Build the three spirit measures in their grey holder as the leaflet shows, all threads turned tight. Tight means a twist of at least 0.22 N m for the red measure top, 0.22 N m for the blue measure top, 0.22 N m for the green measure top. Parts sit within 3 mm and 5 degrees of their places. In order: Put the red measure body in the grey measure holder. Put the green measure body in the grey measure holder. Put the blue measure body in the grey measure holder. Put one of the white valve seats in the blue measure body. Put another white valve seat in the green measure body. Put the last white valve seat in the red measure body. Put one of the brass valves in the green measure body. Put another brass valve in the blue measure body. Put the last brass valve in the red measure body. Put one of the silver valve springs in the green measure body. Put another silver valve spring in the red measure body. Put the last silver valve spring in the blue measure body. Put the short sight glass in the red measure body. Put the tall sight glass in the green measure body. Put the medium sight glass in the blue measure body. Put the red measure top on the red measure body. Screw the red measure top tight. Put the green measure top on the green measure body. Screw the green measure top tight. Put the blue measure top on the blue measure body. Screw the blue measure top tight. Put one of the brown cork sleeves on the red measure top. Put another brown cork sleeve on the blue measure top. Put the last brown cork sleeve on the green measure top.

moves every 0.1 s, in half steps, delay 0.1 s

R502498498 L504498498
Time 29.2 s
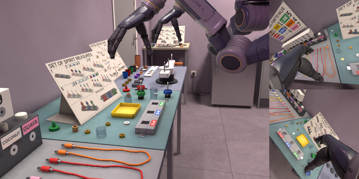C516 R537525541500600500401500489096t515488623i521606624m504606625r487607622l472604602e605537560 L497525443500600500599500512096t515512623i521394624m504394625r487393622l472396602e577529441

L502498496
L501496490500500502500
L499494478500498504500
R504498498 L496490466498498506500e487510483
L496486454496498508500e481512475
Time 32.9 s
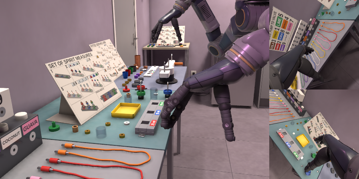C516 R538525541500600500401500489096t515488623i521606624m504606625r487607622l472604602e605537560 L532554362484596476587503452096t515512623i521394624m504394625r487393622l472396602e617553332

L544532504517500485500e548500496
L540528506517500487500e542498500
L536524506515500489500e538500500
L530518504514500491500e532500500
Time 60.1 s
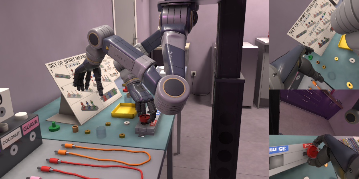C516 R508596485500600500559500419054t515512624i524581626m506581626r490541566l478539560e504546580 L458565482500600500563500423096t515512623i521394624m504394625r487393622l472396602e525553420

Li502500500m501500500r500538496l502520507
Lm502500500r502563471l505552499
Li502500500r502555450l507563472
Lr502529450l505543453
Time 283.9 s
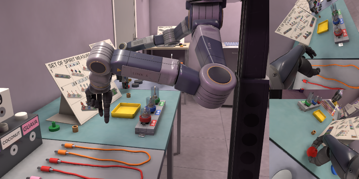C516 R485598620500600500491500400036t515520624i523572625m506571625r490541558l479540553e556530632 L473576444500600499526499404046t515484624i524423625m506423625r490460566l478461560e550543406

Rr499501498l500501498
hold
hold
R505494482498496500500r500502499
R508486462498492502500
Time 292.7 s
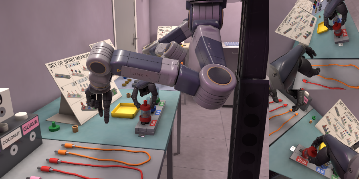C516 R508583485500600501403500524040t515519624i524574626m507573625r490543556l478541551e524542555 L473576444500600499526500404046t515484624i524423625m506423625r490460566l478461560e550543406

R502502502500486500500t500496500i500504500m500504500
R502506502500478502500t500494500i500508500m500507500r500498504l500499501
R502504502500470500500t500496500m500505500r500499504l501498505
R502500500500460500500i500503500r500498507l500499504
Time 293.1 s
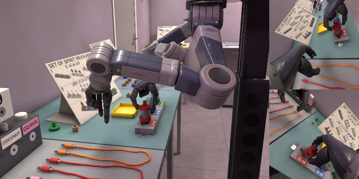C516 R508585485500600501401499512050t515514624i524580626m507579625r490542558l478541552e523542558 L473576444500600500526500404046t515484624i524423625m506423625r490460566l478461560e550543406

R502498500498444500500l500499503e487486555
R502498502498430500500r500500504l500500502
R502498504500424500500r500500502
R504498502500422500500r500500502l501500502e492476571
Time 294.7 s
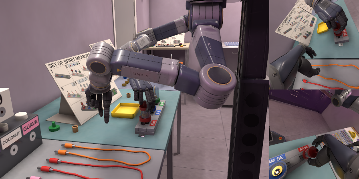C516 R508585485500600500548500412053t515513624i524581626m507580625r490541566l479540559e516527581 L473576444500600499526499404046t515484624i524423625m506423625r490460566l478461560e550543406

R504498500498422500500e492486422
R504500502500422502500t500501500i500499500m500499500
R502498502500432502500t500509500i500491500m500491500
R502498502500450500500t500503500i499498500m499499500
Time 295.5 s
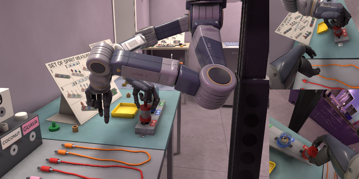C516 R508584485501600499596499471039t515519625i524573626m506573625r490540566l479539559e515523556 L473576444500600499526500404046t515484624i524423625m506423625r490460566l478461560e550543406

R502500502500512502500t500506499i500500499m500500499
R504500502500526500500t501513498i500497499m500497499r500500498l500501498
R504500502500540500500t502520496i499494499m500492498r500500497l501500497e496506542
R502500502500556500500t502517496
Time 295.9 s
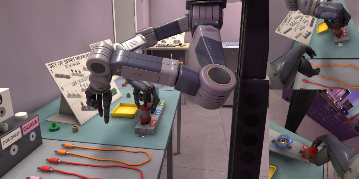C516 R508584485500600499591499458038t515521624i524573625m506575625r490540565l479539558e515524560 L473576443500600500526500404046t515484624i524423625m506423625r490460566l478461560e550543406

R502500502500564500500i499491499m500491498r500500497l501500497
R502498502500566500500m500490498r500500497e505514568
R502498502500568500500l500500498
R502500502500568500500m499491498r500500497l500500498e505498558
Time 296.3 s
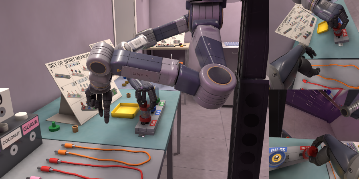C516 R508584485500600500561500421036t515522624i524573625m507574625r490540562l479539555e515527574 L473576444500600500526500404046t515484624i524423625m506423625r490460566l478461560e550543406

R502500502500566500500
R502498502500566500500t503517496i499493498r500501497l500501498
R502500502500568502500e500476530
R502500502500568502500
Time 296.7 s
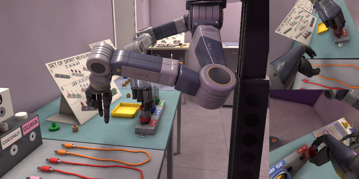C516 R508585485499600499507500400036t515522624i524573625m506574625r491540558l479540553e517524587 L473576444500600500526500404046t515484624i524423625m506423625r490460566l478461560e550543406

R502500504500566500500r499501498l500501499
R504500504502566498500
R504498502502568500500
R504500502502568500500i499492499r500502499l500501499e503528476
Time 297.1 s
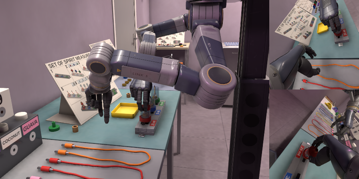C516 R508585485500600500464500407036t515522624i524573625m506574625r490541557l478541552e516522588 L473576443500600500526500404046t515484624i524423625m506423625r490460566l478461560e550543406

R502498502500568500500
R502498502502570500500e502532456
R502498502502570500500
R502500502502568500500
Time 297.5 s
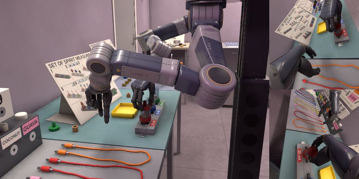C516 R508584485499600499418499442036t516522624i524573625m506574625r490543556l478542551e517531579 L473576444500600499526500404046t515484624i524423625m506423625r490460566l478461560e550543406

R504500502502568500500e505520432
R504500504502568500500
R502500504502568498500e508514427
R504500504504568498500
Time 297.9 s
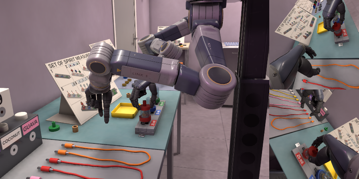C516 R508584485499600499401499483036t516522624i524573625m506574625r490543556l478542551e519535569 L473576443500600499526499404046t515484624i524423625m506423625r490460566l478461560e550543406

R504500502504560500500
R506500502502546500500
R506500504502528498500
hold
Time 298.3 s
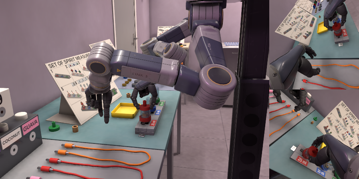C516 R508584485499600500403499523036t516522624i524573625m506574625r490543556l478542551e521538556 L473576443500600500526500404046t515484624i524423625m506423625r490460566l478461560e550543406

hold
hold
Rt501516497m500492498
Rt500508499i500496499m500496499
Rt500499500i500501500m500501500
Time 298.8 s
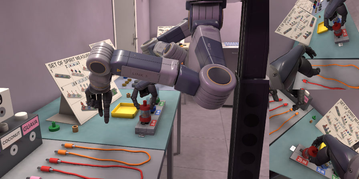C516 R508585485499600501403499525037t516522624i524573625m506574625r490543556l478542551e522538555 L473576444500600499526500404046t515484624i524423625m506423625r490460566l478461560e550543406

R502498502500498500500t500498500i500502500m500502500
R502498502500494500500t500497500i500503500m500503500
R502498502500482500500t500497500i500504500m500503500e493490516
R502500502500464500500t500494500i500505500m500505500r500499502l500499502
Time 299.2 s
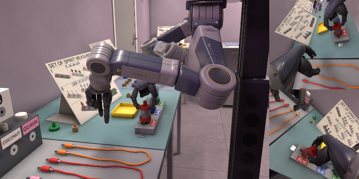C516 R508584485499600501402499521042t516519624i524576625m506576625r490543556l478542551e521538556 L473576443500600500526500404046t515484624i524423625m506423625r490460566l478461560e550543406

R502500502500444500500m500503500r500499504l500499503
R502498502498428500500r500497505l501497504e484482571
R502498502498420500500t499498500r500499506l501499505
R504498502500420498500r500500504
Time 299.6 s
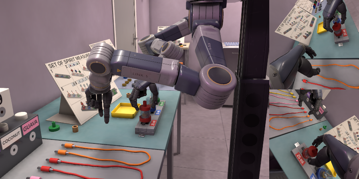C516 R508584485499600500403499475051t516514624i524580625m506580625r490540560l478539554e519535567 L473576444500600500526500404046t515484624i524423625m506423625r490460566l478461560e550543406

R504498500500420498500r500500504l500500503e494470570
R502498500498420500500r500500502
R502498500498420500500r500500502l500500502e495458552
R504500502500420500500
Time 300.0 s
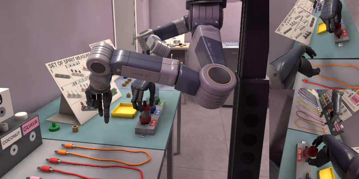C516 R508585485499600501436500423052t515513624i524580625m506580625r490540565l478539558e517529582 L473576444500600500526500404046t515484624i524423625m506423625r490460566l478461560e550543406

R502498502500426498500r500500501
R502498500498430498500e490458508
R500498500498434500500
R500496500498436500500
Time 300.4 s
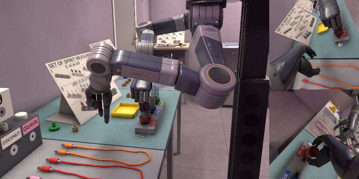C516 R508585485499600500493500400052t515513624i524580625m506580625r490540566l478540559e515518587 L473576443500600500526500404046t515484624i524423625m506423625r490460566l478461560e550543406

R502496500498434498500
R502498502500428498500
R504500502500422500500e495518448
R504500500500418500500
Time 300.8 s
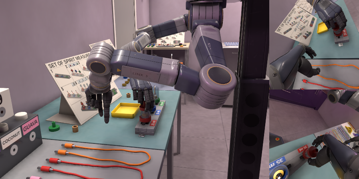C516 R508585485500600500545500411052t515513624i524580625m506580625r490540566l478540559e515524580 L473576444500600499526499404046t515484624i524423625m506423625r490460566l478461560e550543406

R502498500500418500500
R504498502500420500500e496490414
R504498502498424502500t500505500i500495500m500495500
R502500502498438502500m500490500
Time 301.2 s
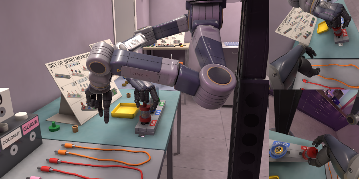C516 R509584485500600499588499453051t515514624i524580625m506579625r490540566l478540559e514523563 L473576443500600499526499404046t515484624i524423625m506423625r490460566l478461560e550543406

R502500502500458500500t500505500i500495500m500496500
R502498502502480500500t500504500i500495500m500496500
Rt500499500m501500500
Rt500500499i500501500
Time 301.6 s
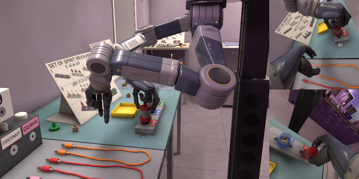C516 R508584485501600499596499471041t515518624i524573625m506574625r490540566l478540559e515522556 L473576443500600499526500404046t515484624i524423625m506423625r490460566l478461560e550543406

R502500504500506502500t500507499i500499500m500497499r500500499
R502498502500518502500t501515498i499495499m499493498r500500497l500500497
R502498502500532500500t501518497i499492499m499491498l501500497e496502534
R504498502498548500500r500500497
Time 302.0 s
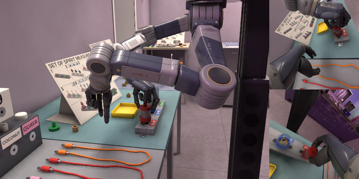C516 R508584485500600500593500462038t515520624i524572625m506573625r490540564l478540558e515522558 L473576443500600500526500404046t515484624i524423625m506423625r490460566l478461560e550543406

R504498502498562500500t501517497i499493499m500489498r500500497l501501498
R502498502500566500500m500489497l501501498e501508568
R502500500500566500500r500500497l500500498
R502500500500568500500r500500497l500500498e505498560
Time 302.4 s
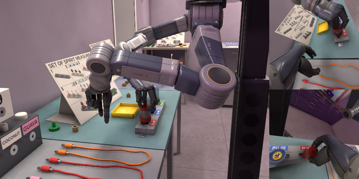C516 R508584485500600500561500421037t514520624i523571625m506573625r490540561l479540555e515524576 L473576444500600500526500404046t515484624i524423625m506423625r490460566l478461560e550543406

R502498502500568500500
R502498502500566500500m500490497r500501497l500501498e502480546
R502500502500566500500
R502500502500564500500
